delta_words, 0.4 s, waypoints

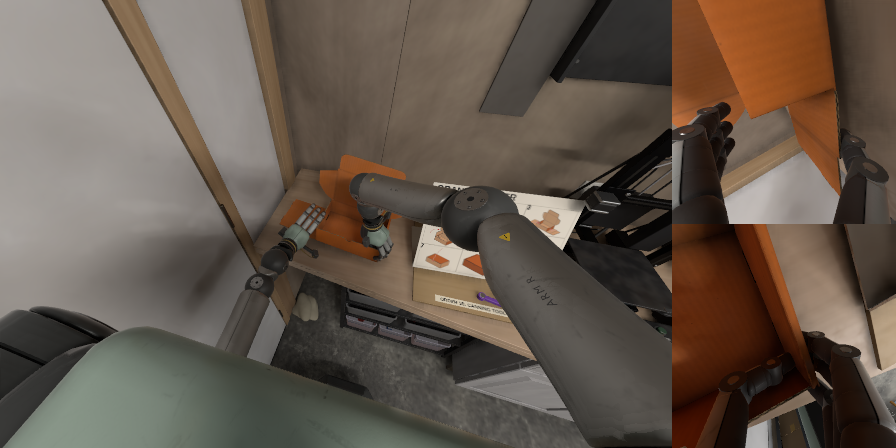R 145 677 442, 20 98 -2, 80 -18 -58, 1, tips 0 4 136, 23 16 147, 0 22 147, -23 7 143. L -101 632 538, 32 31 90, -53 84 -10, 119, tips 0 69 145, 23 -68 147, 0 -68 147, -23 -67 147. Base. Camera 719, 0 76 64, 100 0 0

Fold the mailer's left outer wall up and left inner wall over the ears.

R left 4 down 15 near 2 tipleft 1 close 1t500510495i500481493m500479493r500491497 L right 14 down 10 near 6 tipaway 4 cw 4 tipleft 13 close 1t500499500i500500500m500501500r500500500
